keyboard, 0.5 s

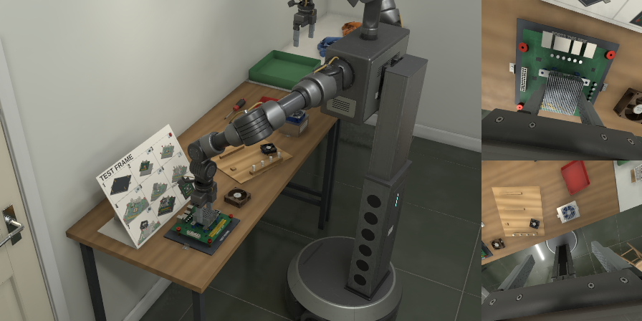R 272 910 2244, 0 100 0, 59 0 80, 110. L -124 1328 1594, -1 100 0, 48 1 88, 57. Base. Camera 1400, 0 56 83, 100 -1 0

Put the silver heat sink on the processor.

L> f6 x10
